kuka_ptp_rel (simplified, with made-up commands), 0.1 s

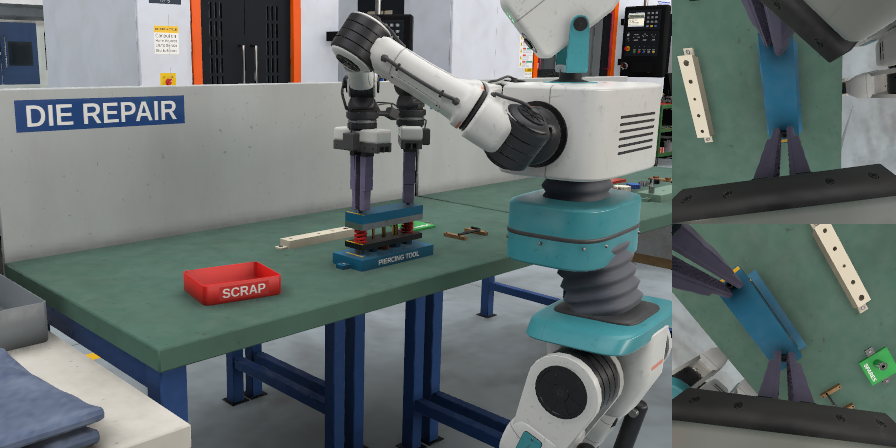R joints 96 12 -84 87 -85 97 -144, 449 -5 136, 0 0 -100, 64 -77 0, 11. L joints 126 27 -125 97 121 -73 141, 467 143 136, 0 0 -100, -100 6 0, 12. Torso joints 375. Base. Camera -593 1431 448, 65 -73 -21, -75 -66 1

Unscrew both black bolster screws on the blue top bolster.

R: PTP_REL {A1 -0.09, A2 0.00, A3 0.15, A4 -0.02, A5 -0.09, A6 0.11, A7 -5.51}
R: GRIP(22.5)
L: PTP_REL {A1 0.96, A2 -0.39, A3 -1.32, A4 0.20, A5 1.01, A6 1.00, A7 5.03}
L: GRIP(21.9)
